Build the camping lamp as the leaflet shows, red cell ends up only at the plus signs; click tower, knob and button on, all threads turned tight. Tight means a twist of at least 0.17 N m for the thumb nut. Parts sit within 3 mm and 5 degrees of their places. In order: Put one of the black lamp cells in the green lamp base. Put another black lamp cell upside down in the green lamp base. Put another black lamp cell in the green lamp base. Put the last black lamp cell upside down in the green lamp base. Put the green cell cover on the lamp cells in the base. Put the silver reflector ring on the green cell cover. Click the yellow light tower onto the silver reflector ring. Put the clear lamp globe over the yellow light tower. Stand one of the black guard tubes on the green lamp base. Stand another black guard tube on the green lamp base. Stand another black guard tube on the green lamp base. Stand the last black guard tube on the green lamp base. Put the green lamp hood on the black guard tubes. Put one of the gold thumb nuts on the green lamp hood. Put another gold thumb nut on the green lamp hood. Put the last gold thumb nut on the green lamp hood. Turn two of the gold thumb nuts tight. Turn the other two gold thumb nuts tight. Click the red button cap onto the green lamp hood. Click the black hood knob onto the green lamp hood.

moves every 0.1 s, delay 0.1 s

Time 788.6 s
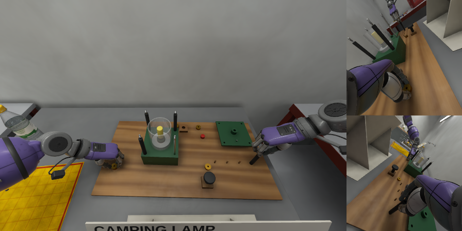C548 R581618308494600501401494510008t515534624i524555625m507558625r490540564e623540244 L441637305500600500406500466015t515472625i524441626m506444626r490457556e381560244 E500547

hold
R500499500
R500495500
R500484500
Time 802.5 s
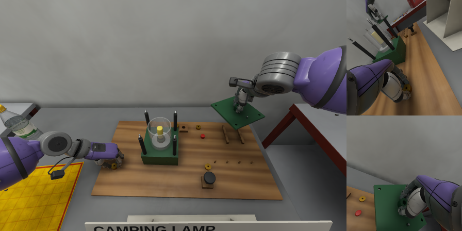C548 R558590340501600500517500599018t515529624i524561626m506562625r490541557e611528268 L441637305500600500406500466015t515472625i524440626m506444626r490457556e381560244 E500547

R468491493500465501500e503496496
R468495492499465500500i498489496r499501499e500498500
R467494493500465500500e498498503
R468495493500466501500e495496506
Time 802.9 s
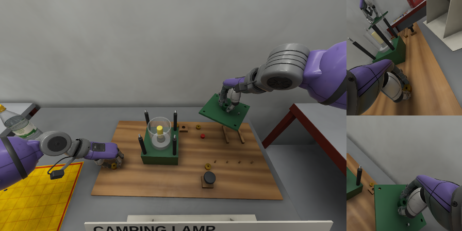C548 R542586336501600500462500592018t515528624i524561626m506561625r489543556e611527267 L441637305500600500406500466015t515472625i524441626m506444626r490457556e381559243 E500547

R467496493500465501500
R467495493500465501500
R467496492499465501500
R468494493500464501500
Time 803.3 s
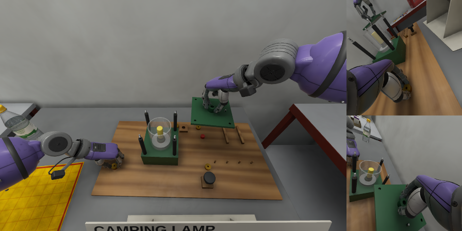C548 R531585333500600500426500568018t515528624i524561626m506561625r489543556e607526272 L441637305500600500406500466015t515472625i524440626m506444626r490457556e381560244 E500547

R467495493500464500500
R467495493500464500500
R468495492500465500500e475505523
R468495492500465500500e471505524
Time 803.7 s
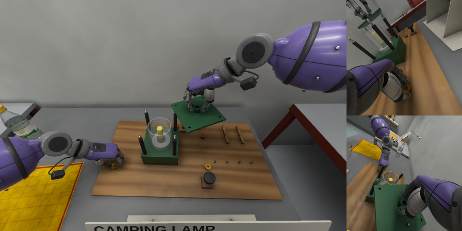C548 R517583330500600500403500523018t515528624i524561626m506561625r489543556e598529281 L441637305500600500406500467015t515472625i524440626m506444626r490457556e381560244 E500547

R467495492500465500500e466506525
R468495493500466500500e462507525
R468495493500465501500e460506523
R467496492500464500500e453505523
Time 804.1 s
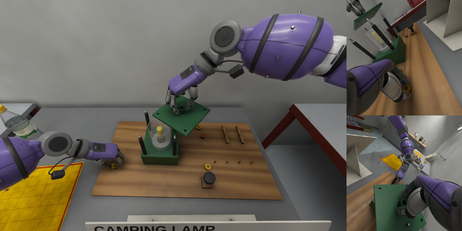C548 R502580327499600500406499466018t515528624i524561626m506561625r489543556e583531291 L441637305500600500406500466015t515472625i524440626m506444626r490457556e381559243 E500547

R467495492500465500500e450503520
R468496493500467500500e449501516
R471502493500469500500e450503512
R480511495501478500500e465507507
